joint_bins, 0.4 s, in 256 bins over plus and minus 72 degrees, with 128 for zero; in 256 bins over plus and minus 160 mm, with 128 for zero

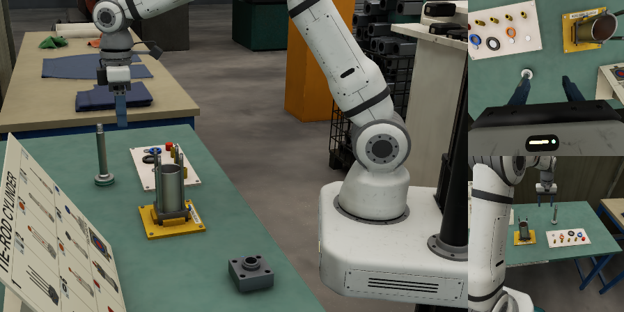R joints 2 27 85 0 68 -25, 632 -20 204, 0 0 -100, -38 92 1, 63. Torso joints 474. Base. Camera 229 1040 573, 12 -91 -39, -99 -14 1

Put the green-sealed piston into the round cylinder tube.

135 146 100 129 138 124 147 128 128 128 128
